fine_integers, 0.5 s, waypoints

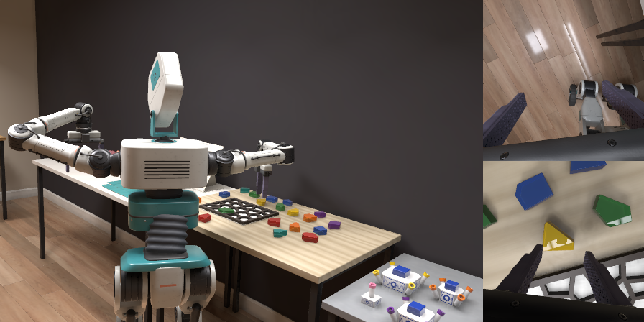R 420 -550 63, 0 1 -100, -100 -6 0, 69. L 320 320 227, 0 0 -100, 24 -97 0, 128. Base. Camera -1645 178 656, 94 -28 -19, -27 -96 5
41985,-55022,6320,-22824,21504,157,6937,32001,31966,22689,31163,3819,58,12800,0,0,0

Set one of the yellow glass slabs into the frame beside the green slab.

43151,-56931,4863,-22866,21525,-66,6936,31969,31976,22703,31200,3819,28,12800,-6,-1,-1
